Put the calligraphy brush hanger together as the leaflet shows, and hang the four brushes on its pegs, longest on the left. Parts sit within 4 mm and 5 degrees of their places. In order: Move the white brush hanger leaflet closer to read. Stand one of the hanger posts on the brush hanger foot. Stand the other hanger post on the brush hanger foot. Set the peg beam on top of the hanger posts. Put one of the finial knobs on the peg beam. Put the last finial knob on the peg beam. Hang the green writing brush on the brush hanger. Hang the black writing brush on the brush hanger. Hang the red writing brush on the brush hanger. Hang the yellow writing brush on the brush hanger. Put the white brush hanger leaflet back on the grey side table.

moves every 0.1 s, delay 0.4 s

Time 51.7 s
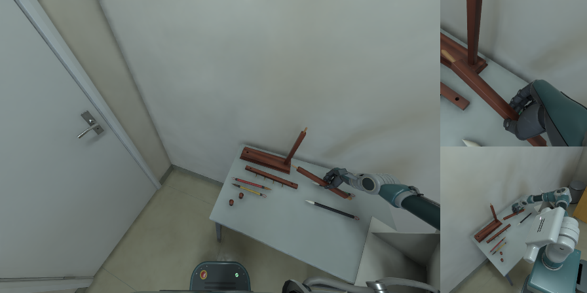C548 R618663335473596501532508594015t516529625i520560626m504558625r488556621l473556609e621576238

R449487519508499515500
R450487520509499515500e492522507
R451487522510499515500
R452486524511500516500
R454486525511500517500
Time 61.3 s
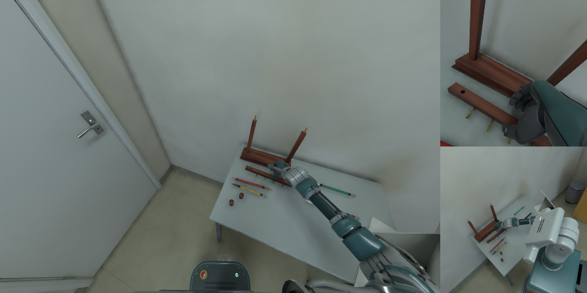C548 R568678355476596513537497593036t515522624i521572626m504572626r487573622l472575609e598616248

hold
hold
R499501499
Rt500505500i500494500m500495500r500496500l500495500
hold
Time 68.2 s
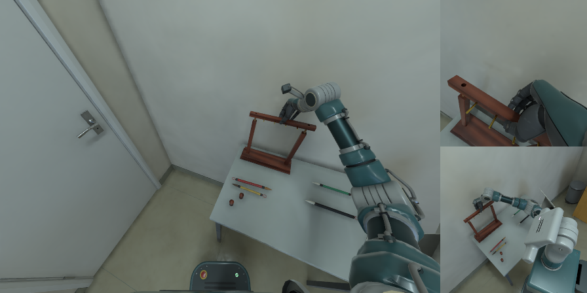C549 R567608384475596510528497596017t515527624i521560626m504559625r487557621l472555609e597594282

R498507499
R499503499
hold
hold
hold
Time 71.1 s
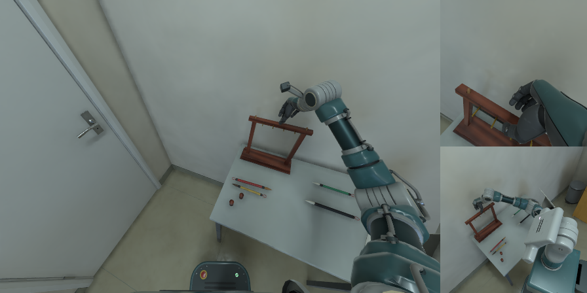C549 R563603378476596512531496595035t515522625i521572626m503571625r487572621l472574610e599594280

R473534464500504499500
R475536466500504500500
R476538468500504500500e498517481
R476540470500504500500e497517481
R476541471501503500500
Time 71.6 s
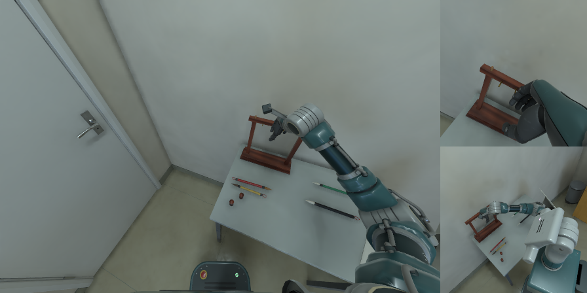C549 R550615359481597516540493591035t515522625i521572626m503571625r487572621l472574610e601601270

R477542471501503501500
R477542472
R478542472500503501500
R478542473501503501500
R479543473e490517480
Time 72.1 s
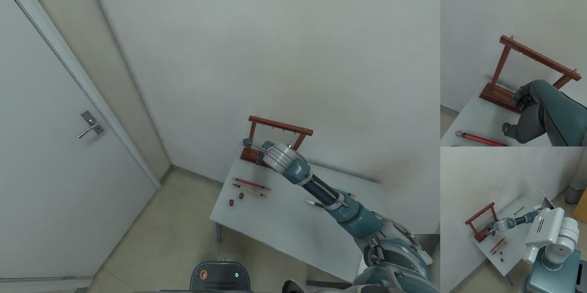C549 R538636344481597518546492588035t515522625i521572626m503571625r487572621l472574610e598612260

R481542475501502500500e490515482
R484540479e489514483
R487535484500502500500e490511485
R492530489
R496522495500501500500
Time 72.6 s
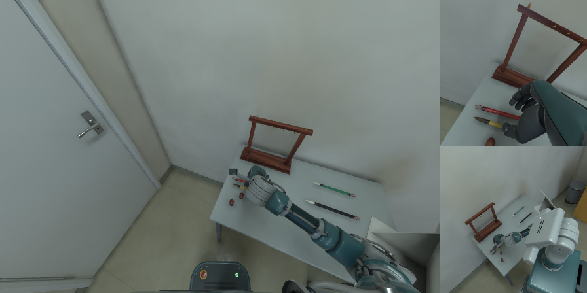C548 R528658331481596520551492586035t515522625i521572626m503571625r487572621l472574610e592622250

R499516498
R499508499
hold
R499499499
hold
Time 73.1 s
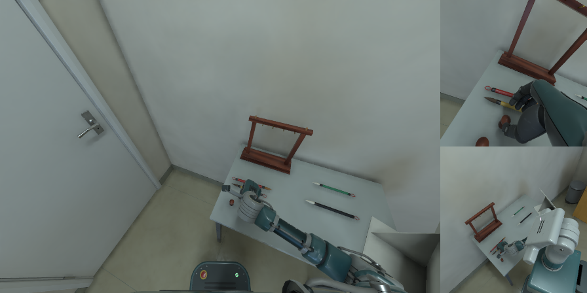C548 R524673326481596520553492585035t515522625i521572626m503571625r487572621l472574610e588626245

hold
hold
hold
R499500500
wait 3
R500504500
R500508500
R500513499
R499515499
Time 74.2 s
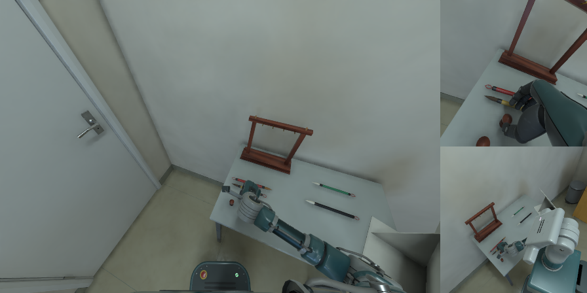C548 R524674327481596520553492585035t515522625i521572626m503571625r487572621l472574610e587626245

R499516499
R499515499
R499513499
R499509499e501500501
R499504499
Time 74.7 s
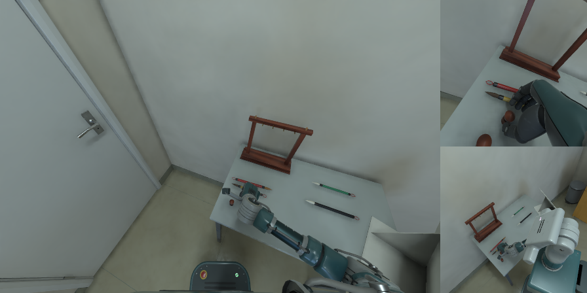C548 R524680327481596520553493585035t515522625i521572626m503571625r487572621l472574610e586628243

R500503499
hold
Rt500506500i500493500m501495500r500495500l500495500
hold
Ri500493500m500495500r500495500
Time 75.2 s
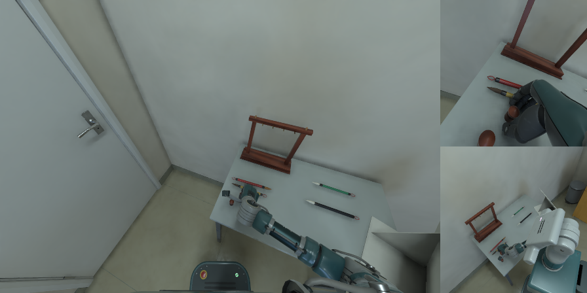C548 R524684327481596520553493585034t515522625i521572626m503571625r487572621l472574610e586628244

Rt500507499i500493499m500495500r500495500l500494500
Rt500507499i500493499m500495500r500495500l500494500
Ri500494500m500495500r500495500l500494500
Rt499504500i500496500m500495500r500495500l501494500
Rt499501500i500495500m500495500r500496500l500494500
Ri500499500m500499500r500494500l500494500
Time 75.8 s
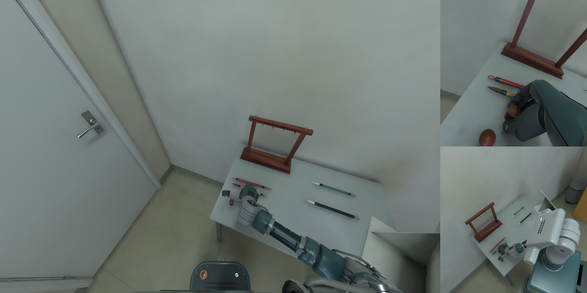C548 R524684327481596520553493585019t516528624i521561625m504563625r487564621l472565610e586628244

Rt500505498i500497499r500494500
Rt501510497i500496498m500498499r500496501
Rt501512497i500494498r500499501
Rm500496498
Rt501511497i499493498m500495498r500498500l500499500
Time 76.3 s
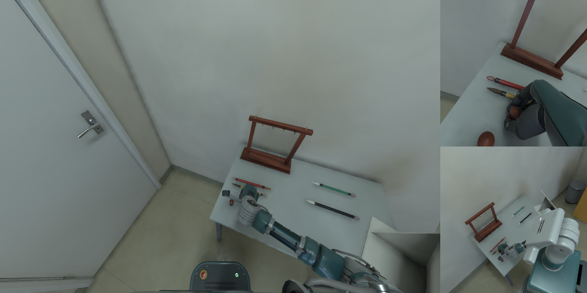C548 R525684327481596521553492585014t515530624i521557626m504560626r487557621l472557610e586628244

hold
Rm501493497r500497500l500498500
hold
Rt500505499i500498499m500497499r500499500
Rt499500500i501500500m499500500r500501500l500501500
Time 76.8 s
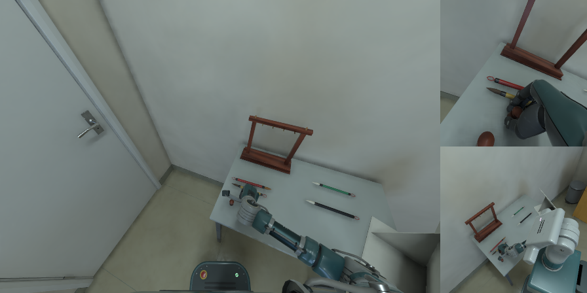C548 R525684327482596521553492585009t516534624i521555625m504561626r487556622l472556610e586628244

Rt500499500i500501500m500501500l500502500
Rt500499500i500502500m500502500r500502500l500503500
Rt500498500i499503500m500502500r500503500l500504500
Rt500497500i500503500m500503500r500504500l500504500
R499502498t500491500i500512500m500508499r500512500l499510500
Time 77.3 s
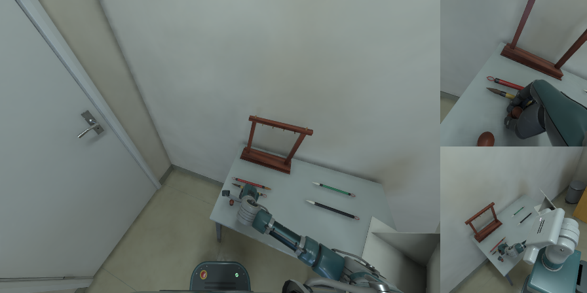C548 R525684327482596521552492585011t516532624i521555625m503562626r487556622l472555610e586628244

Rt499491500i500513500m501511499r500513500l500512500
Rm501511499r501513500l501510500
Rt499494500m500503500r501514500l501508499
Rt499494501m500499501r500507500
Rt499494501i500501500m500497501r499500500
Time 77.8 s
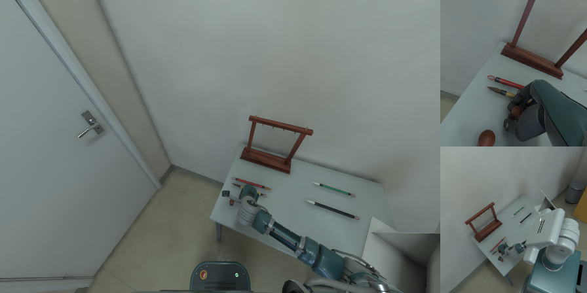C548 R524684327481596521553492585026t516527624i521566625m504570625r487566621l472566610e586628244

Rt498494501l499501500
Rt498494501r500496500
Rt498493501
hold
Rt498493501
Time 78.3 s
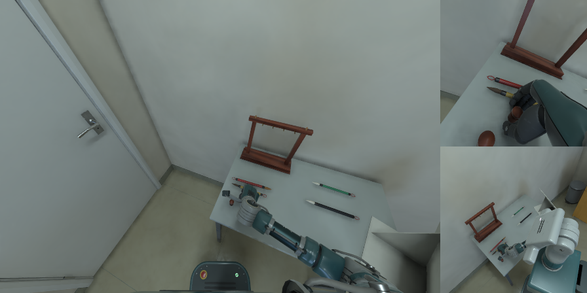C548 R524684327481596520553492585033t516524624i521571625m504572625r487574621l473574609e586628244

R500501498500500499500
R501499497499501497500
R502499496498502496500t498494501
R502499497498502497500
Rt498498501
R500500499500501499500t499500500
Rt500504500i500498500m500497500r500498500l500497500
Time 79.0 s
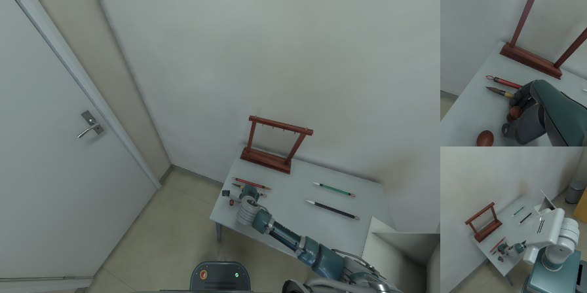C548 R525684326484597519554492584038t515519625i521571625m504572625r488572621l472574609e585628244

Rt500509499i500496500m500495500r500496500l500494500
Rt501509499m500495500
Rt501508499i500496500m500495500r500496500l500495500
Rt500506500i500496501m500495500r500496500l500495500
Rt500504500i500496500m500495500r500496500l500495500
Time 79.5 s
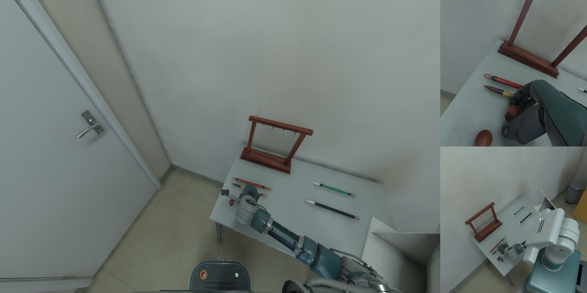C548 R526684326486597518555492583035t514520625i521570625m504569625r488571621l472571609e585629244

Rt500504500i500495500m500495500r500496500l500495500
Rt500505500i500494500m500495500r500496500l500495500
Rm500495500r500496500l500495500
Rt500501500i500499500m500499500r500495500l500496500
Rt500505498i500498499m500499499r500493500
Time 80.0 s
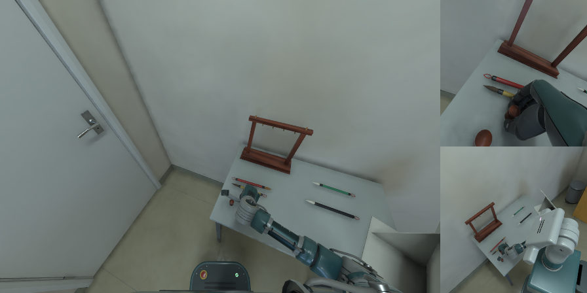C548 R526684326486597519555492583018t515529624i521563625m504562625r488565621l472563609e585629244

Rt501510497i500496498m500498498
Rt501513496i500494498m500497498
Rt501509497i500495498
Rt500507498m500496499l500499500
hold
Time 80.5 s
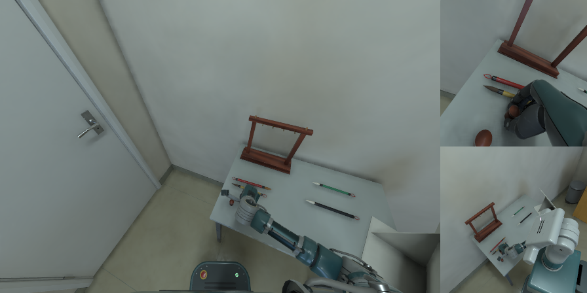C548 R526684326486597519555492583015t515531624i521561626m504560626r488556621l472558609e585629244

Ri500496499
R499498499
R499490499
R500481500
R500468505500499499500
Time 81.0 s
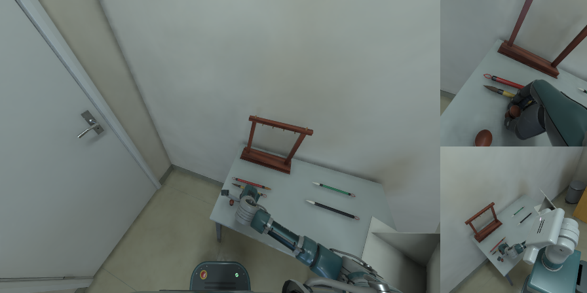C548 R526684326486597519555492583014t515532624i521561625m504560626r488555621l472557609e585629244

R501458509500498499500e509491515
R502452516500498499500e509489521
R504451522499498498500e506489525
R504451527499497498500e502489528
R504452529e501488530
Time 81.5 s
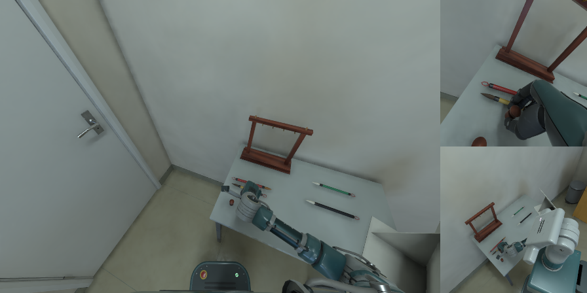C548 R526671328486597519554492584014t515532624i521561625m504560626r488555621l472557609e587626247

R505453531500498499500e500487532
R506454532499498499500
R506455534499497499500
R506455534
R506456535500498499500
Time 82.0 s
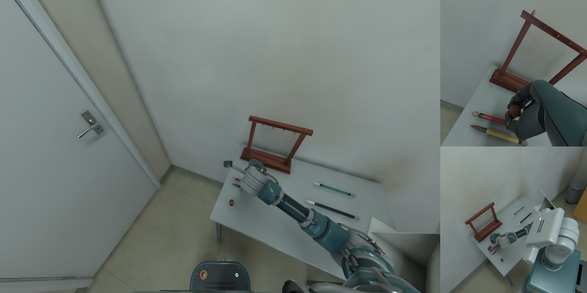C548 R529646342488598517550491586014t515532624i521561625m504560626r488555621l472557609e588621262

R506457536500497499500e495478533
R506458537500497499500e495476532
R507459537500498499500e493476531
R507460538500498500500e491475529
R507461539500497500500
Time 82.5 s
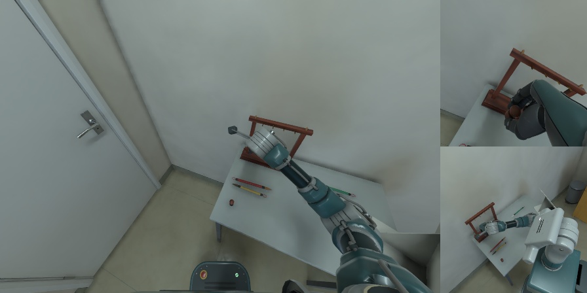C549 R533623360488598515545491589014t515532624i521561625m504560626r488555621l472557609e585612279

R507464538501497500500
R507469537501497499500t500509498i499495499m501495498
R506478532501497499500t501510498
R505488527t501511497i499494498
R504502519500498500500
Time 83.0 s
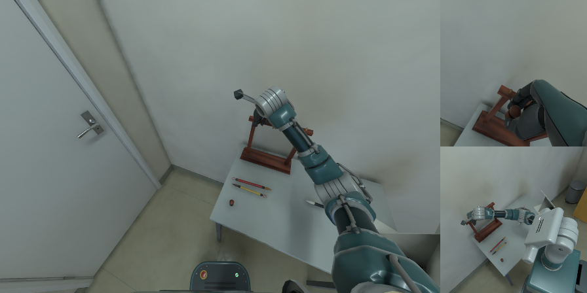C549 R537603381488598514540492591014t515532624i521561625m504560626r488555621l472557609e580599294

R503511512
R501515505501499500500t500509498i500495499m500495498
R499513501t500507498i500496499
R498508498
hold
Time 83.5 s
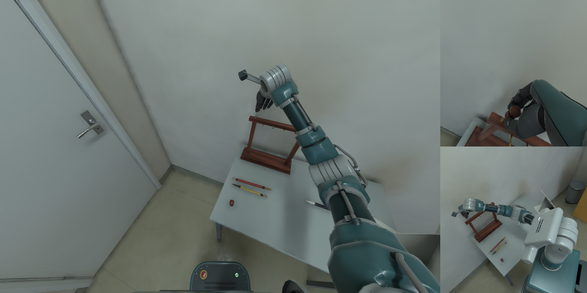C549 R540599394488598513536492593013t515532624i521560625m505560626r488555621l472557609e576592300

R499499499m500496498
hold
hold
R498501498499500500500
R498502498
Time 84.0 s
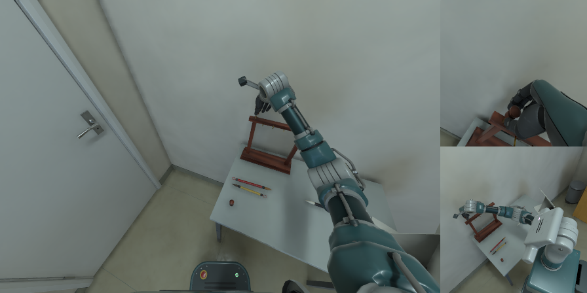C549 R540603395488598514536491593014t515531624i521560625m504560626r488555621l472557609e576595299

R498502498
R498502498499500501500
R498503498
R498505499
R499507499
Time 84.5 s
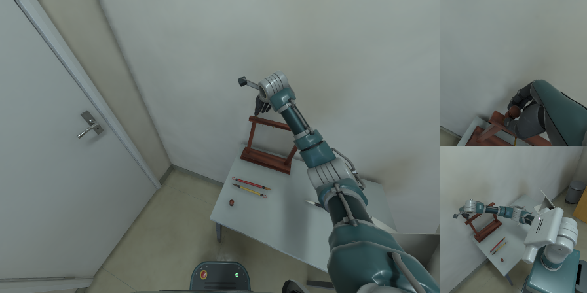C549 R540604394488598513536492593014t515531624i521560625m504560625r488555621l472557609e576595299

R499507498
R499507498
R499507499
R499506499
R499503499
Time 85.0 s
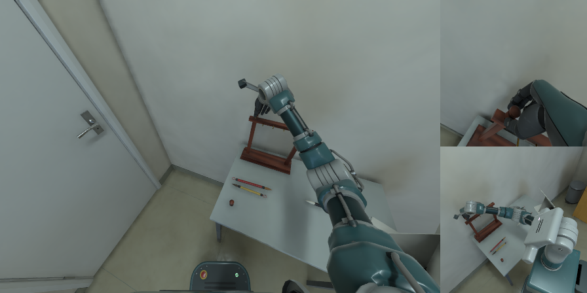C549 R540607394487598512536493593014t515531624i521560625m504560625r488555621l472557609e576596298

R499501498
hold
hold
hold
hold
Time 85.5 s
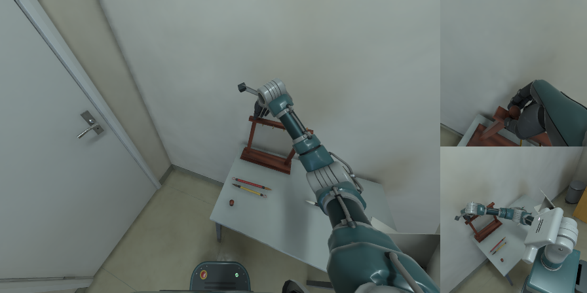C549 R540610394487598512536493593014t515531624i521560625m504560625r488555621l472557609e576597298

hold
hold
R498500498
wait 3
Rt500504499i500498499m500498499
R499499499t500499500i500500501m500499500
Ri500501500m500501500r500501500l500501500
Rt500498500i500502500m500502500r500502500l500502500
Rt500498500i500502500m500503500r500503500l500503500
Rt500497500i500503500m500503500r500504500l500504500
Rt500493500i500508500m500509500r500513500l499512500
Rt500495500r500513500l499512500
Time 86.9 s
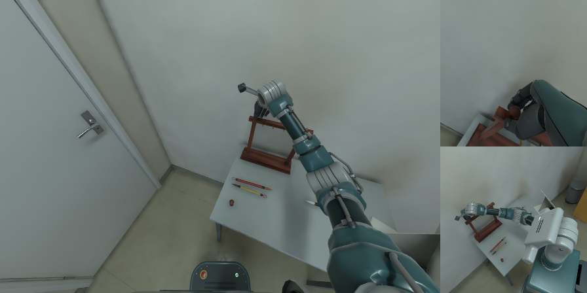C549 R540610394487598512536493593016t515530624i521561626m504561626r488555621l472557609e576597298

Rl500510500
hold
hold
Rl500501500
hold
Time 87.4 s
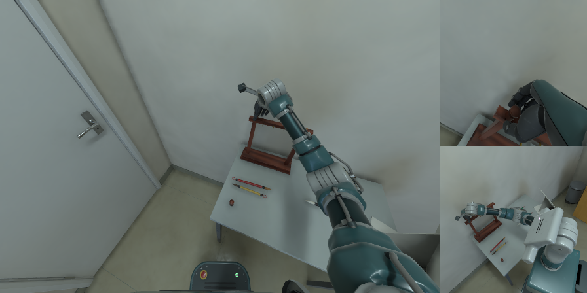C549 R539610394487598512536493593031t515524624i521569626m504570625r488569621l472570609e576597298

hold
R499492499
R499483499
R498474499
R498470497t500499500i500501500m500501500r500501500l500501500e501485508
R497474490
R496482482501500500500i500501500
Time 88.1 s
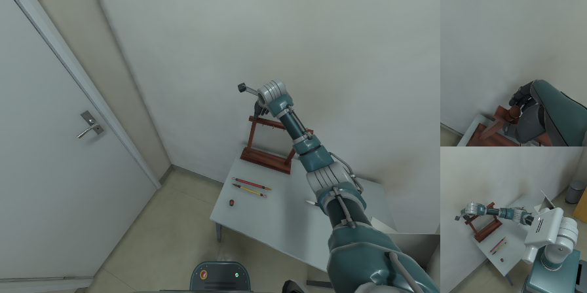C549 R540608394487598512536493593032t515523624i521570626m504571625r488571621l472573609e575596298

R493496471
R491508462
R488520457
R487528455500500501500
R485535456
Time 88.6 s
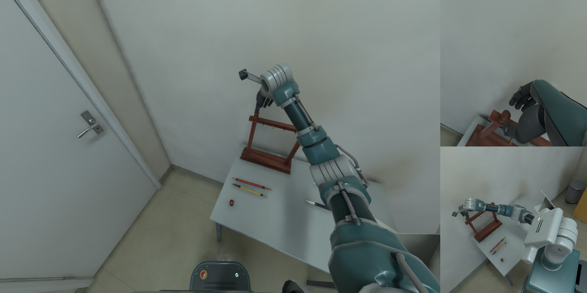C549 R539596389487598513536492593034t515522624i521571626m504572625r488572621l472574609e578593298

R485537458e511523472
R484539460e509521472
R484540462500500500500e507521472
R483540462500500501500
R484540463
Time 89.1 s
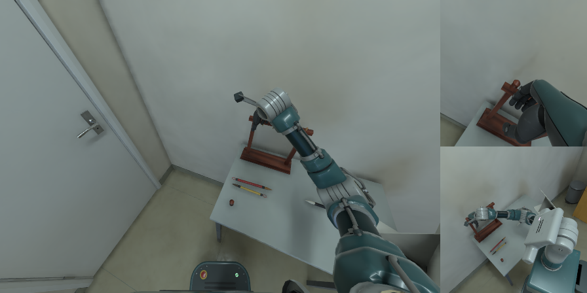C549 R533609368486598514537492593034t515522624i521571626m504572625r488572621l472574609e584606285

R483540463500500501500
R482540463
R482540463
R482540463500500501500e500514472
R482539463501500501500e500513472
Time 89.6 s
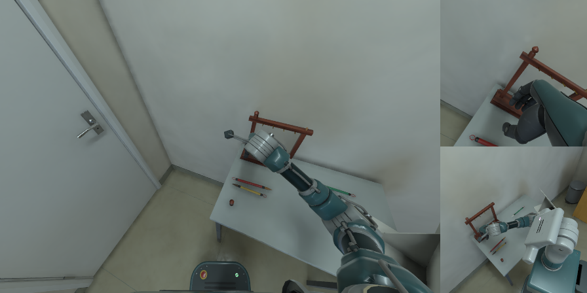C549 R525630348485598514537492593034t515522624i521571626m504572625r488572621l472574609e586617270

R483539463e498512471
R484539465e496511471
R486538469500500501500e497509474
R490535477e498507479
R494531485e499505485
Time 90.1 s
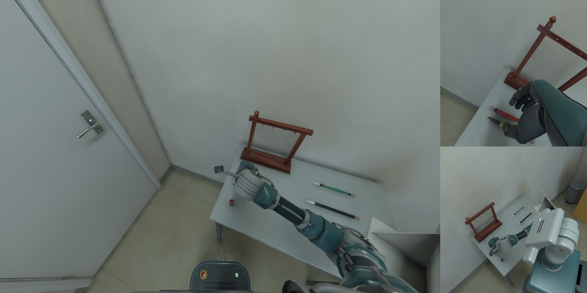C548 R516651330484597515538492592034t515522624i521571626m504572625r488572621l472574609e585625255

R497523492e499502491
R498516497
R499508499
hold
hold
